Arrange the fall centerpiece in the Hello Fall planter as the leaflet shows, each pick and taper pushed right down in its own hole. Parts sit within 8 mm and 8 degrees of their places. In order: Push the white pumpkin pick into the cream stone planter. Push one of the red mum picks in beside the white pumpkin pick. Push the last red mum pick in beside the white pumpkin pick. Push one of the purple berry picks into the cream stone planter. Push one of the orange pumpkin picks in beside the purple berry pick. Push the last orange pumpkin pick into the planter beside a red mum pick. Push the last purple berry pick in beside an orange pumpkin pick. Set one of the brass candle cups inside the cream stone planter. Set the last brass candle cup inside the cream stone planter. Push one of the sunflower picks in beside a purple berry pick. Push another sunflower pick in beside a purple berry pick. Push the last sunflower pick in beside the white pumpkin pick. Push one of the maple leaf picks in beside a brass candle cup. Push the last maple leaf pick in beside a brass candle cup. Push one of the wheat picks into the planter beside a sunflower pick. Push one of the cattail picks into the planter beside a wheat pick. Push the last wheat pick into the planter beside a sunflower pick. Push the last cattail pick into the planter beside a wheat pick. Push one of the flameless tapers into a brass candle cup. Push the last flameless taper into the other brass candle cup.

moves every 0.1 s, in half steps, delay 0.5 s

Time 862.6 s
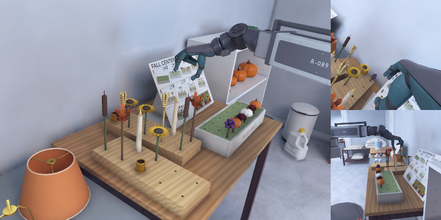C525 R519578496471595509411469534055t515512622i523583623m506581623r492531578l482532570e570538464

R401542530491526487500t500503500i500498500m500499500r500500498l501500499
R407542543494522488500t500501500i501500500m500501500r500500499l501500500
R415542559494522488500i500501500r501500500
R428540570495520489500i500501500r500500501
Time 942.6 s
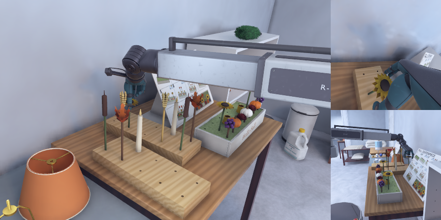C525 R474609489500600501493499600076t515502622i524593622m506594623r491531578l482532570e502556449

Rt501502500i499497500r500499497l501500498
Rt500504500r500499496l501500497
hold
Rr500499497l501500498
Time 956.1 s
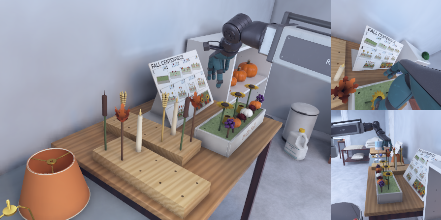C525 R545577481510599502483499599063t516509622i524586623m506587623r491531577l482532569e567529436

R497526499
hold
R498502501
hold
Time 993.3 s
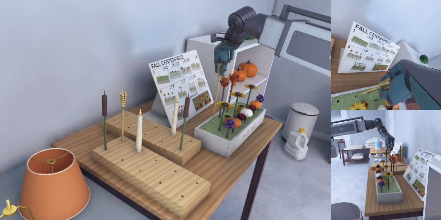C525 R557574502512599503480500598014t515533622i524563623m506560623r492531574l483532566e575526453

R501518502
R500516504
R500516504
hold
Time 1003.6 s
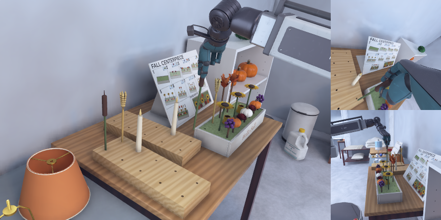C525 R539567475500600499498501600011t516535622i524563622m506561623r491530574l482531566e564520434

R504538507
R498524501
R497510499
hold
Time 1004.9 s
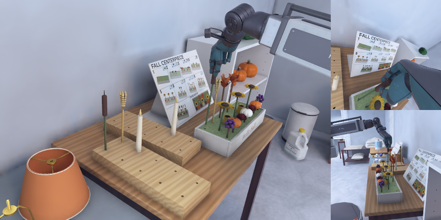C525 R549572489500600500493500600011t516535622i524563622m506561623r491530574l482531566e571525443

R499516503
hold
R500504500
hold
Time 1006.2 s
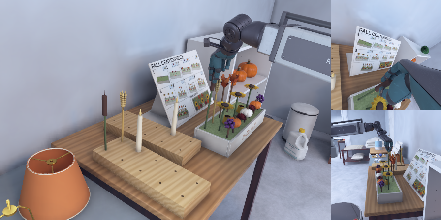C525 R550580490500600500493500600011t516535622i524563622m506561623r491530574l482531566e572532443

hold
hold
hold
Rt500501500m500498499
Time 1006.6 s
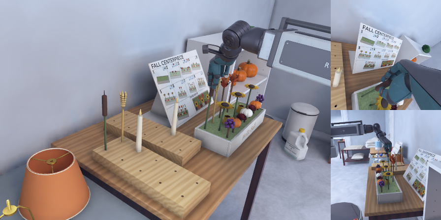C525 R549585487500600500493500600011t516535622i524563622m506561623r491530574l482531566e571536441

Rt500501500m500499500r500500499l500500499
Rt500499500i500501500m500501500r500500499l500500499
Rr500500501l500500501
Rt500499500i500502500m500502500r500500501l500500501
Rt500498500i500502500m500502500
Rt500495500i500505500m500505500
Rt500494500i500505501m500506500r500501502l501501502
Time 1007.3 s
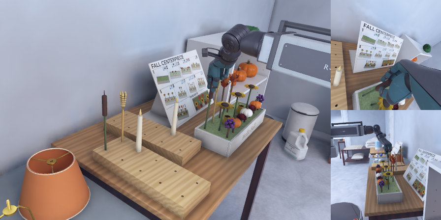C525 R549586487500600500493500600012t516535622i524563622m506560623r491530574l482531566e571536441

hold
Rr500501503l500501504
Rl500501502
Ri500499500l500500502
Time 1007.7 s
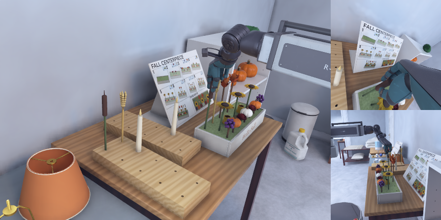C525 R549586487500600500493500600016t516533622i524565622m506563623r491530574l482531566e571536441

Ri500498500
Rl500500501
hold
Rt500499501
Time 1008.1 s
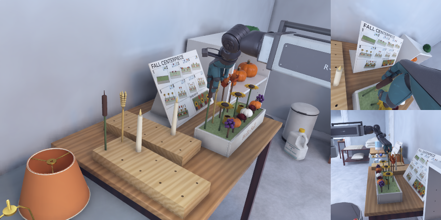C525 R549586487500600500493500600026t515528622i524569623m506568623r492531578l482532569e571536441

R498484501t500499501
R498460501t500499500
R496442500
R492438497t500501500i500499500m500499500
R474448493500496500500t500498500i500503500m500502500
R453464486500492500500t500495500i500506500m500505500
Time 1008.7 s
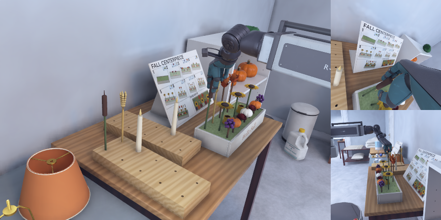C525 R549585487500600500493500600026t515527622i524568623m506568623r492531578l482532570e572535441

R427478479500484500500
R407490471500476500500
R394498468500472500500
R392502468500472500500t500499500
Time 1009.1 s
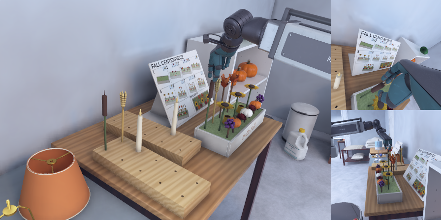C525 R548574487500600500493500600026t515527622i524567623m506568623r492531578l482532570e571528441

R391504466500474500500
R393504467499474503500
R392504468499474503500
R392504468499474503500
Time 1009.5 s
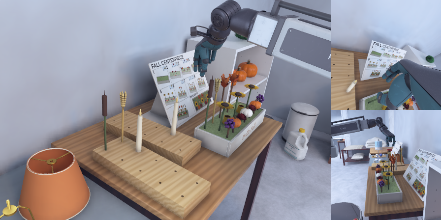C525 R532570482501600500480500598036t515522622i524573623m506573623r492531578l482532570e561523439

R391504466500474500500
R393504467500474500500
R400506470499472503500
R408510473499468503500
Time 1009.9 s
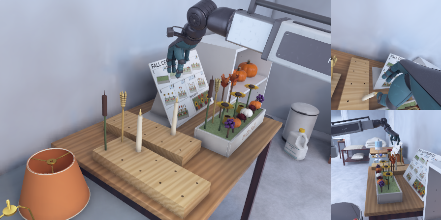C525 R507571474501600500459500591037t515522622i524573623m506573623r492531578l482532570e542523436

R420518475499474503500
R431528479
R453536488
R477542494
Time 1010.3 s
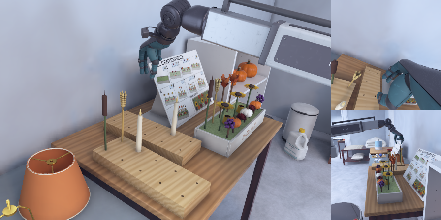C525 R485571467501600500443500582037t515522622i524573623m506573623r492531578l482532570e525524434

R495532498
R500516500
hold
hold
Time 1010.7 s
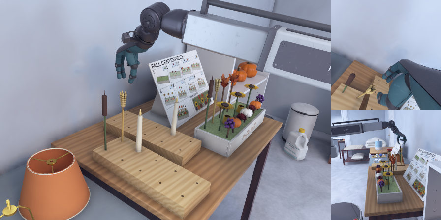C525 R471576462500600500434500575037t515522622i524573623m506573623r492531578l482532570e516526433

hold
hold
hold
R501500502
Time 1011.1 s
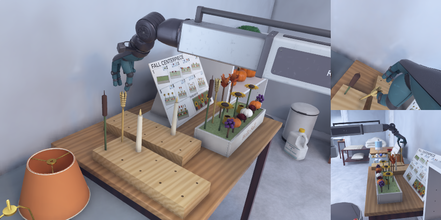C525 R470581462500600500434500575037t515522622i524573623m506573623r492531578l482532570e514532432

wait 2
R500504500
R504518498
R509536495
R507546496
R502550499t500502500i500497500m500497500
R498544501t500504499m500497499
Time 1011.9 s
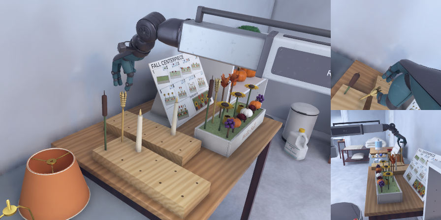C525 R470581462500600500434500575037t515522622i524573623m506573623r492531578l482532570e514532432

R500536500t500504499i500496499m500497499r500499497l501500499
R500518500t499500500i500499500m500499500r499500500l500500501
Rt500500501r500500501
Rr500500501
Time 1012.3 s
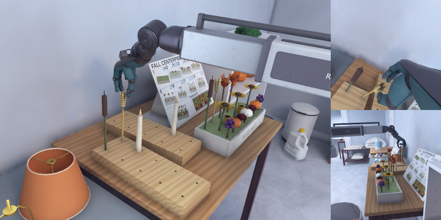C525 R471587461500600500434500575037t515522622i524573623m506573623r492531578l482532570e515537431

Rt500503500i500497500m500497500
Rt500506500i500494500m500494500
Ri500493500
Rt500505500i500493499m500494500
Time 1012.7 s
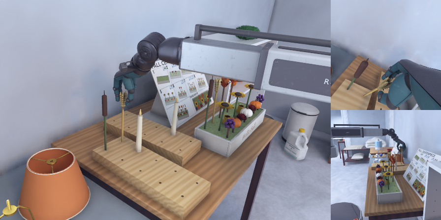C525 R471594461500600500434500575030t515525621i524570623m506570623r491531577l482532569e515543431

Rt500505500i500494499m500494500
Rt500505500m500494500
Rt500500499i499502501m500494500
Rt500504498i499500500m500498499r500500499
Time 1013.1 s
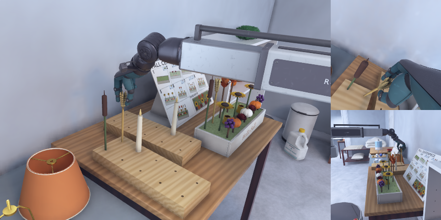C525 R471594461500600500434500575021t515529622i524565623m506565623r491531579l481532571e515543431

Ri499499500m500499499r500500497l501500498
Rt500505499r500499496l501500497
Rr500499496
Ri500499500r500499497l501500498
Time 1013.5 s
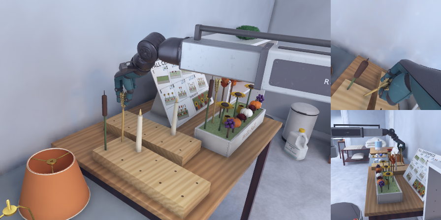C525 R471594461500600500434500575015t515531623i524561623m507560624r491531579l481532571e515543431

hold
R499486503
R499460503
R500434500
R500416500
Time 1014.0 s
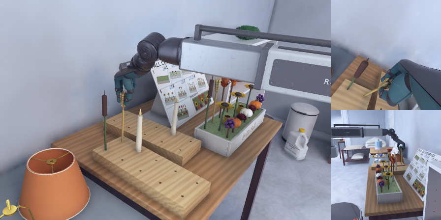C525 R471594461500600500434500575014t515532622i523562623m507560623r491530575l482532567e515543431

R500416500
R501420502
R512436514
R529450535
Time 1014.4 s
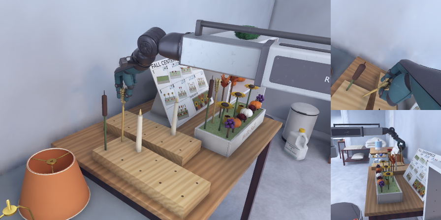C525 R471587461500600500434500575014t515532622i524562623m507560623r492530574l482532566e515537432

R549468556500498500500
R566484572
R576492583500496500500
R577496585
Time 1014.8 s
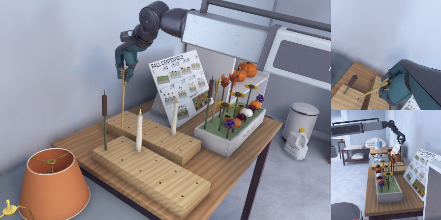C525 R472572462500600500434500575014t515532622i524562623m507560623r492530574l482532566e515526432

R577498585501498497500
R577500586501498497500
R577500586
R577500586500498500500
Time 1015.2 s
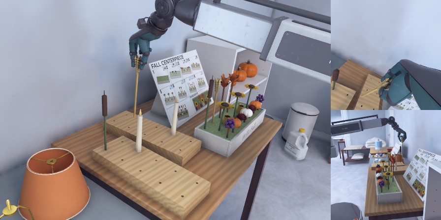C525 R483566474499600500433500574014t515532622i524562623m507560623r492530574l482532566e524519441

R576498585
R576498585502498499500t500503499m500497499r500500498l501500500
R579498585502496499500
R578500584
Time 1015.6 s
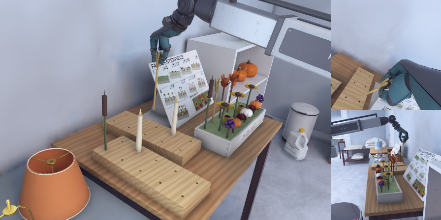C525 R500565492500600500431500573014t515532622i524562623m507560623r492530574l482532566e538518456

R578500584502498499500
R577498582502498499500
R583498579501496497500
R587498570
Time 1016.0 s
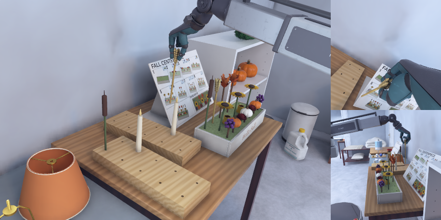C525 R516565510500600500430500571014t515532622i524562623m507560623r492530574l482532566e552518471

R593498560500498500500
R599498553500498500500
R605498543
R606500532501498497500
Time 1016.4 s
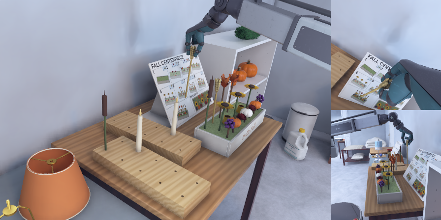C525 R533565528500600500428500570014t515531622i524562623m507560623r492530573l482531566e567518487

R609498521
R609498512500496500500
R603502504
R588508500499498498500
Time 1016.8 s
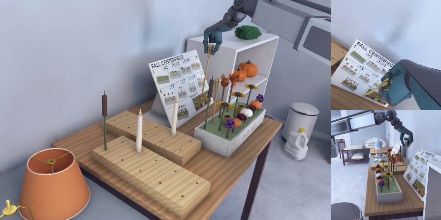C525 R557564542500600500427500568014t515531622i524562623m507560623r492530573l482531566e588518502

R567516500499498498500
R552524501
R533534499
R515542499
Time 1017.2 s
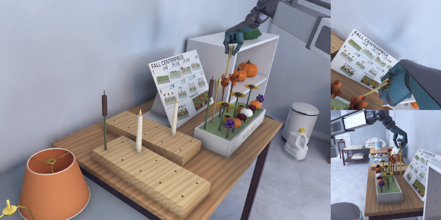C525 R580564545499600500425499566014t515531622i524562623m507560623r492530573l482531566e608518504

R502534499
R497516499
hold
hold
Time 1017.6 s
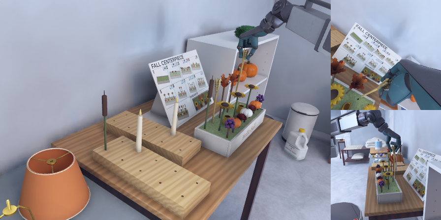C525 R592569545500600500424500566014t515531622i524562623m507560623r492530573l482531566e619522504

hold
hold
hold
hold
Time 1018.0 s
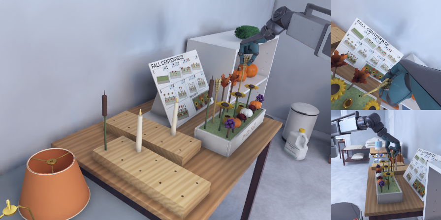C525 R593574545500600500425500566014t515531622i524562623m507560623r492530573l482531566e619526504

R496498497
R494498496
hold
R497500499
hold
R497502499
R494508496
R491516496
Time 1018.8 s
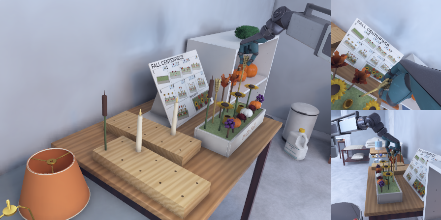C525 R592574545500600500425500566014t515531622i524562623m507560623r492530573l482531566e619526504

R492520497
R493520499
R494516501
R496516502
R497516504
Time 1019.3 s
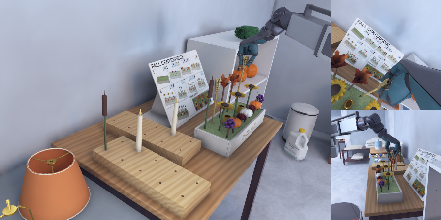C525 R592576544500600500425500566014t515531622i524562623m507560623r492530573l482531566e618527504

R497514504
R496508502
R497502499
hold
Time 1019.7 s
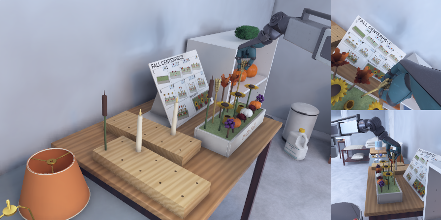C525 R591580545500600500425500566014t515531622i524562623m507560623r492530573l482531566e618531504

hold
hold
R496514500
R494528501
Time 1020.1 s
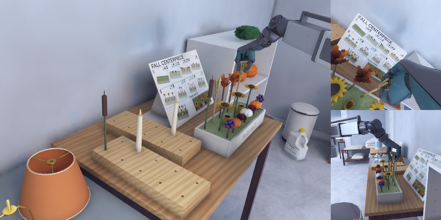C525 R591582545500600500425500566014t515531622i524562623m507560623r492530573l482531566e617533505

R494534501
R494530501
R496518500
hold
hold
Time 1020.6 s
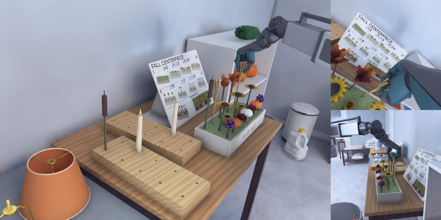C525 R590584545500600500425500566014t515531622i524562623m507560623r492530573l482531566e617533505

hold
Rt500502500m500499500r500500499
Rt500499500i500501500m500501500r500500499l500500499
Rr499500500l499500500
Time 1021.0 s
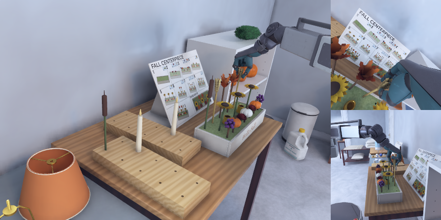C525 R590589546500600500425500566014t515531622i524562623m507559623r492530573l482531566e617538505

Ri500501500m500501500r499500500l500500501
Rt500499500i500501500m500501500r500500501l501500501
Rt500498500i500502500m500502500r501500500l501500500
Rt500495500i500505500m500506500l501500500
Rt500493500i500509501m500510500r500501502l500501502
Rt500493500i500508500m500510500r499501503
Rt500497500l500501504
Rr500500502
Rr500500501
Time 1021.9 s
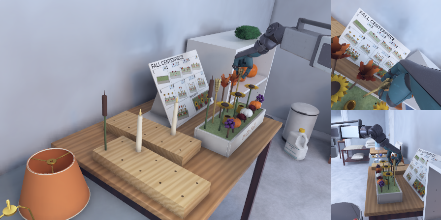C525 R590589546500600500425500566021t515528622i524565623m507563623r492530574l482531566e617539505

hold
Rl500500501
hold
hold
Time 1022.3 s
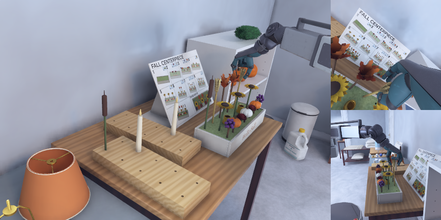C525 R590589546500600500425500566035t515522622i524572623m507573623r491531577l482532569e617539505

R497472499
R496446497
R493434495
R486438489t500502500i500498500m499497500
R465450475500504500500t500503499m499497499
R443464457500508500500t500504499i500498500m500497499r500499497l501500499
R421478441500516500500t500501500m500499500r500500499l501500501
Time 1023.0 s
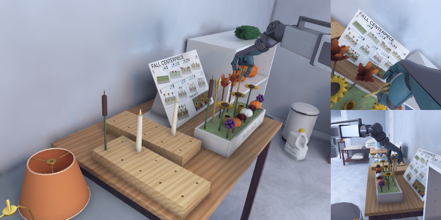C525 R590584546500600500425500566035t515523622i524573623m507573623r491531578l482532570e617534505

R409488432500520500500t500502500i500498500m500498500r500500498l501500500
R403492428500522500500t500499500m500499500r500500501l500501501
R403494428500520500500t500502500i500498500m500499500r500500499
R404494430500518500500t500500501i500499500r500500501
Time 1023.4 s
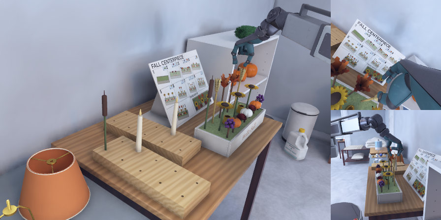C525 R583573541500600500426500568030t515525622i524571623m506570623r491531578l482532570e611525500

R404496430500518500500i500501500
R404496430500518500500t500499500i500501500
R404496430500518500500r500500499
R404496430499518503500m500501500r500500499
